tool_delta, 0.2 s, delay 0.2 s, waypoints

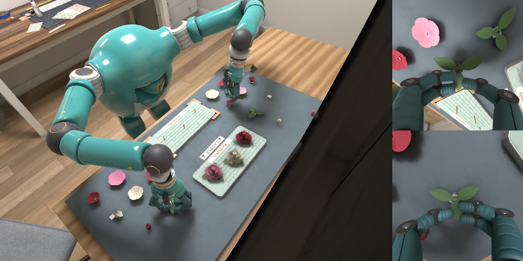R -119 696 281, 1 100 -10, 100 -1 3, 8, tips 0 -16 130, 12 9 130, -12 10 131. L 88 648 712, -13 99 -5, 22 -2 -97, 9, tips 0 16 130, 12 -10 130, -12 -10 131. Base. Camera 715, -6 77 64, 100 7 0

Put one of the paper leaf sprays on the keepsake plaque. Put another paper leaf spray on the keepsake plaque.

R501499501501500498498t500501500i500500499m500499500 L356508520494493489497t500499499i500501500m500500499 B500500500
